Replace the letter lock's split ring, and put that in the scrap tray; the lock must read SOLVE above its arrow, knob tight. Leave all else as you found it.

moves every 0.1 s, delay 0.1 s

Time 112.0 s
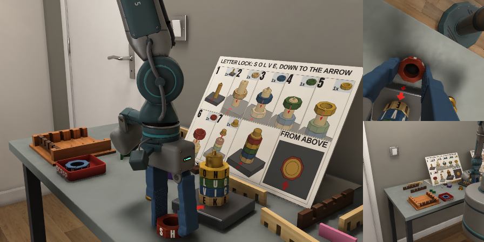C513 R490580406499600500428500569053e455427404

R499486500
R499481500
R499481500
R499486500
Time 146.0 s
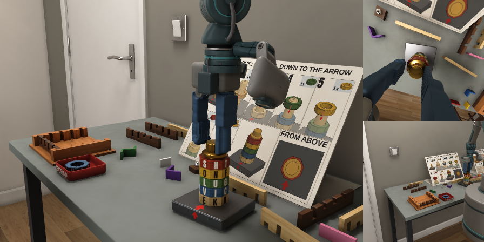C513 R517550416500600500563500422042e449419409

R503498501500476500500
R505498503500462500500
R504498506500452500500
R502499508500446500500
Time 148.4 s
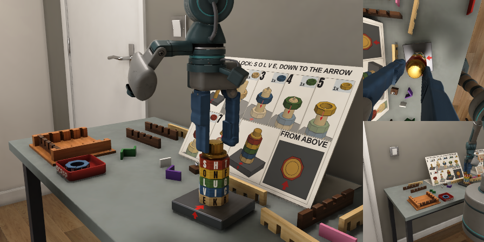C513 R510550417500600500414500449042e445416410

R506499497499456500500
R504500500499469500460
R502499501500486500460
R500499500500497500460
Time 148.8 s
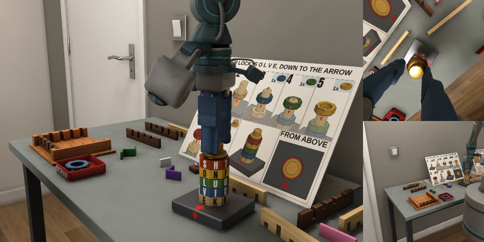C513 R512550416499600500456499410042e446417409

hold
R499499500500500500468
hold
R498499501500509500500
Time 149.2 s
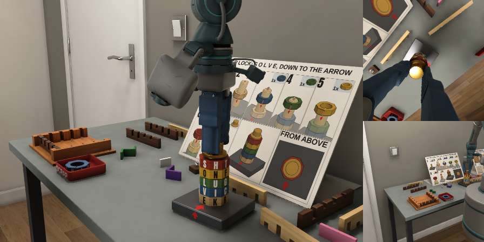C513 R513550416499600500456499410031e447417409

R496499502500524499500
R495499504500539499500
R494499505500548500500
R495499507501553500500
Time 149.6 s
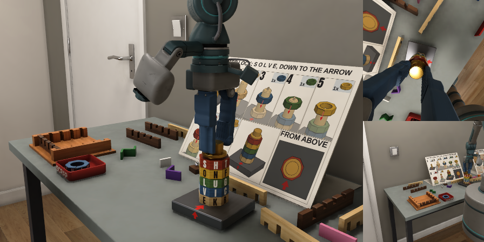C513 R511550417500600499423499437031e446417410

R497499507501555500500
R498499508501555499500
R500499508501554499500
R502499507501554499500
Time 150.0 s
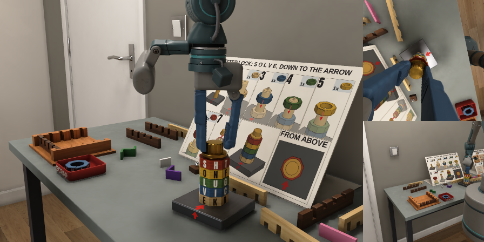C513 R510550420499600499401499514031e446416411

R503499507500555499500
R505499506500555498500
R506499505500555498500
R507499503500554498500
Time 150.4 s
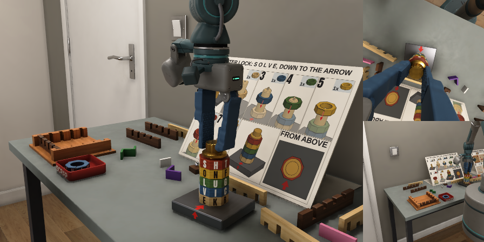C513 R512550422498600500443499582031e447418412

R507499502499554498500
R507499500499555498500
R507499498499555498500
R507499496499554499500
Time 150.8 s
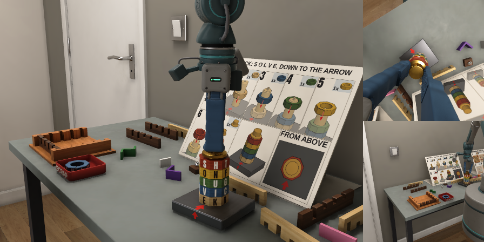C513 R515550423499600501523499597031e448419413

R506499495499554499500
R505499494498555499500
R503499493498555499500
R502499492499554500500
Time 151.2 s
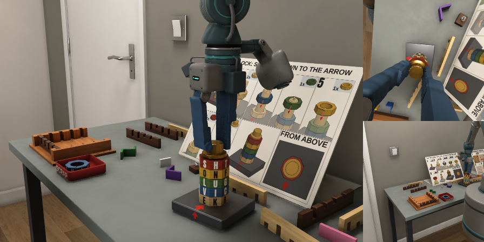C513 R518550421500600501587499549031e449420412

R500499492499554500500
R498499492499555500500
R497499492499555500500
R496499493499551500500
